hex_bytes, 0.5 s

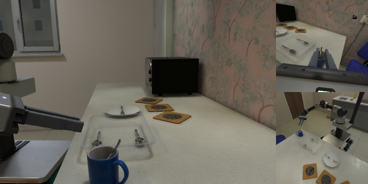R -149 165 475, 79 38 48, 52 0 -85, 24. Camera 349, 0 19 98, 100 2 0

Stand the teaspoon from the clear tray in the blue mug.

8087FA7DC800800800CF9
